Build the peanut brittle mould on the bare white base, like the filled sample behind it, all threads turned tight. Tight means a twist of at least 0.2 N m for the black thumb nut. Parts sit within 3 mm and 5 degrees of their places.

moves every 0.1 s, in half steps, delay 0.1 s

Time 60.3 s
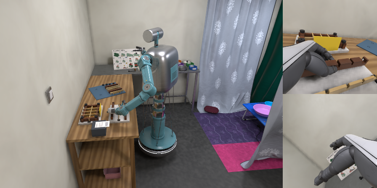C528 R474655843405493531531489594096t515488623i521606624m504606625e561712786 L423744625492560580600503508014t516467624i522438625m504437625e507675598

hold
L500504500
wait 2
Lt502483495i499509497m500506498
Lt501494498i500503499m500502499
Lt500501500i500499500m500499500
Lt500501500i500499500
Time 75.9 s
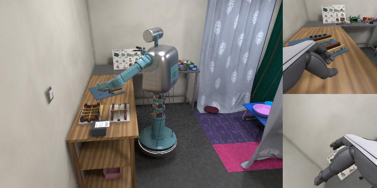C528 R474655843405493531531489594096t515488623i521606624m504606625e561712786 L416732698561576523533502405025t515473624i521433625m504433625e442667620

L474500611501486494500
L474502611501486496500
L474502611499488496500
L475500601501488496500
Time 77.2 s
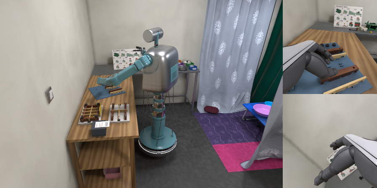C528 R474655843405493531531489594096t515488623i521606624m504606625e561712786 L406732739561571534548500412025t515473624i521433625m504433625e432676652

L522538512500500502500
L522548512
L515552508
L505550503
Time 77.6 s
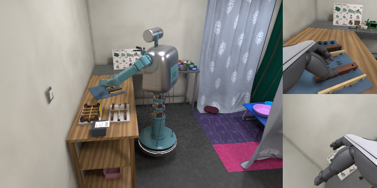C528 R474655843405493531531489594096t515488623i521606624m504606625e561712786 L409739741561572533548500412025t515473624i521433625m504433625e434680653

L500538500
L500526500
L500512500
hold
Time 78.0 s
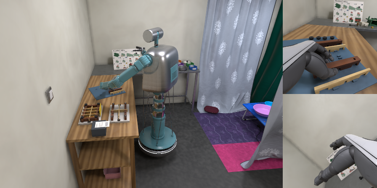C528 R474655843405493531531489594096t515488623i521606624m504606625e561712786 L410747741561572534548501412025t515473624i521433625m504433625e436683658

hold
Lt500497500i500502500m500503500
Lt500495500i500504500m500505500
Li500504500
Lt500496500i500505500m500505500
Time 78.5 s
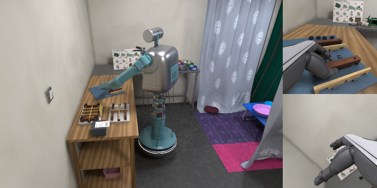C528 R474655843405493531531489594096t515488623i521606624m504606625e561712786 L410747742561572534548501412021t515471624i521435625m504435625e436684658

Lt500501500i500505500m501500500
Lt500497499i500502499m500501499
L500502500t501489497i499505498m500503498
L500498500t502480494i499509497m500506498
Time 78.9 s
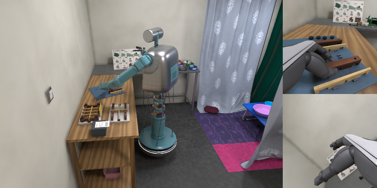C528 R474655843405493531531489594096t515488623i521606624m504606625e561712786 L410747742561572534548501412018t515470624i521438625m504437625e436684658

L500482500t502480493i499511496
L500462498t502481494m500507498
L502436492i499513496m500508497
L505420481500502500500
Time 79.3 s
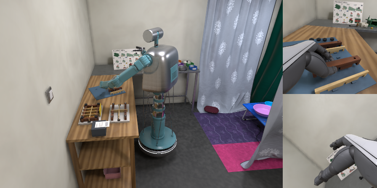C528 R474655843405493531531489594096t515488623i521606624m504606625e561712786 L410744741561572534548501412015t515467624i521438625m504438625e435682656

L513430450500508498500i500512496
L519454414500514498500
L525478393500516498500
L526492389500518500500
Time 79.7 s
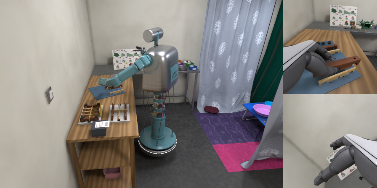C528 R474655843405493531531489594096t515488623i521606624m504606625e561712786 L413730728563572530542500409015t515468624i521438625m503438625e434674642

L526498389500518500500
L526500387500518498500
L526500387500518498500
L526502387500518500500
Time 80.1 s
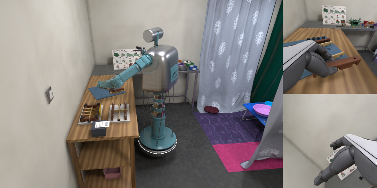C528 R474655843405493531531489594096t515488623i521606624m504606625e561712786 L419729705566572522531501405015t515468624i521438625m504438625e438669626

L526500387498518500500
L526500387499518498500
L526500389500518498500
L525502391500518500500
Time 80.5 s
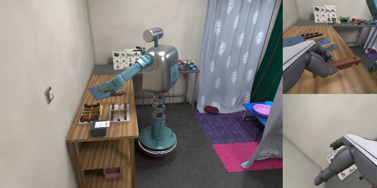C528 R474655843405493531531489594096t515488623i521606624m504606625e561712786 L424729684568572514520500402015t515468624i521438625m504438625e444663616

L523504399498516500500
L519506414498514500500t501481494m501507497
L513512439500510498500
L509516463500506498500
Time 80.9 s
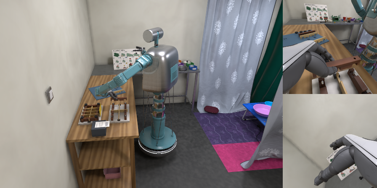C528 R474655843405493531531489594096t515488623i521606624m504606625e561712786 L429730661569572506509500400015t515468624i521439625m504438625e447658610

L504512484
hold
L500502500
hold
L500500500
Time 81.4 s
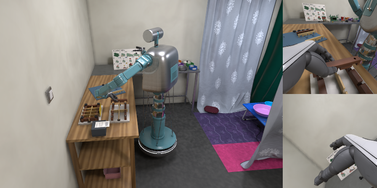C528 R474655843405493531531489594096t515488623i521606624m504606625e561712786 L430732658569572505507500400015t515468624i522439625m504438625e448659610

Lt503482494
hold
hold
hold
hold
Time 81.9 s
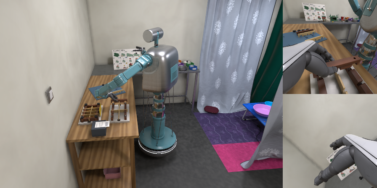C528 R474655843405493531531489594096t515488623i521606624m504606625e561712786 L430732658569572505507500400015t516468624i522439625m504438625e448659610

Lt501481494
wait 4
L500502500
L500506500
L500508500
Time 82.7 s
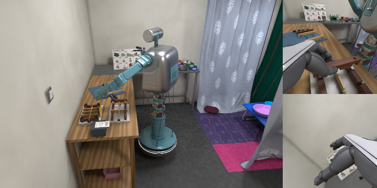C528 R474655843405493531531489594096t515488623i521606624m504606625e561712786 L430733658569572505507500400015t515468624i522439625m504438625e448659610

L500510500
L500510500502500499500
L500510500
L498508501
